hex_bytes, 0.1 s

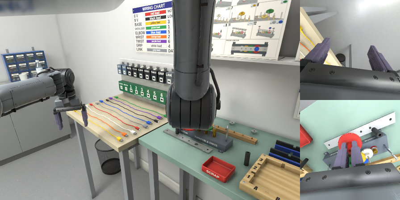R 147 375 717, 0 100 0, -48 0 88, 12. L -351 365 725, 0 100 0, -98 0 -18, 94. Base. Camera 1261, -2 35 94, 100 5 0

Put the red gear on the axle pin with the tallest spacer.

72276879B809803768FFF800800800800800800000800800800
